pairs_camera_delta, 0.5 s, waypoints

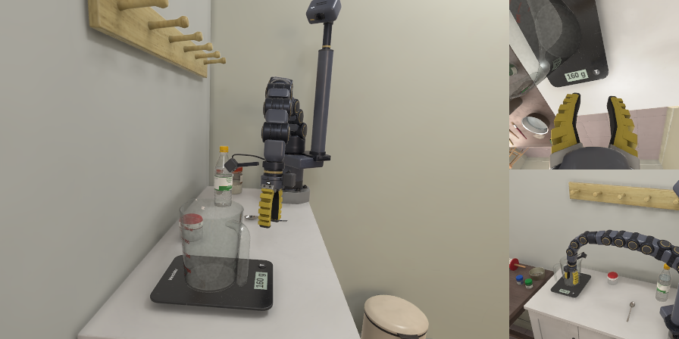R 33 99 630, -6 99 9, 40 -6 91, 40. Camera 1189, 4 -98 -20

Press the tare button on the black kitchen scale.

position x=+22 y=-86 z=-10 rotation rx=+0.2 ry=+0.0 rz=-0.2 grip=+48
